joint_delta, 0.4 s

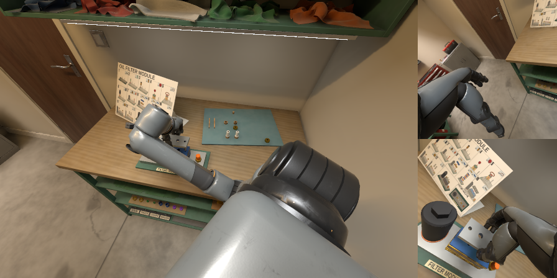R joints 11 11 -15 119 -25 -114 63, 497 -279 152, 1 0 -100, 52 -85 1, 48, tips 17 13 124, 26 78 124, 6 78 124, -13 42 57. L joints 20 47 -7 128 39 -97 36, 542 273 254, 0 0 -100, -100 0 0, 96, tips 17 13 122, 29 -106 123, 6 -107 125, -18 -107 121. Torso joints 731. Base. Head -48 48. Camera 103 -58 624, 45 -50 -74, -74 -67 0

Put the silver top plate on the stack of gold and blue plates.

R495494490495495503510485t502525496i499488498m500488497r500499500 L499500501500500500500500 B500500500
